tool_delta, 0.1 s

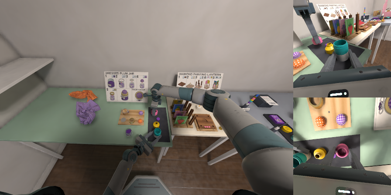R 70 699 517, 0 100 1, 29 -1 96, 53. L 79 728 329, 68 31 66, 70 0 -72, 50. Base. Camera 747, 0 71 70, 100 0 0

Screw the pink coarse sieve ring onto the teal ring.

R488469483501500442497 L500500500500500500491 B500500500
